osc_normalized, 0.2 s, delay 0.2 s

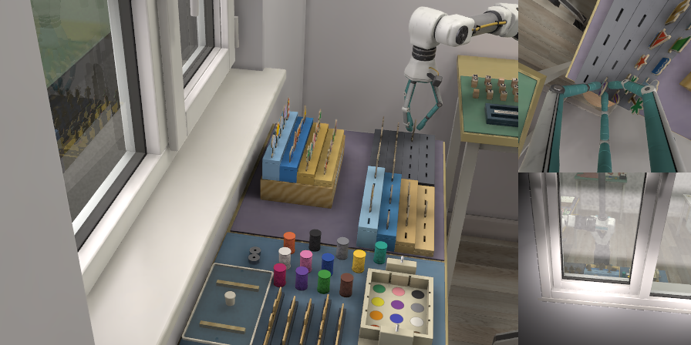R 557 -282 43, 0 0 -100, 100 10 0, 16, tips 0 -15 199, 13 7 199, -11 7 200. Base. Camera 453 1395 937, 26 -80 -54, -95 -31 0

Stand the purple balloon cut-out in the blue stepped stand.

[0.000, 0.000, 0.040, 0.000, 0.000, 0.000, 1.00, 0.000, 0.018, 0.000, -0.020, -0.018, 0.000, 0.021, -0.012, 0.000, 0.000, 0.000, 0.000]
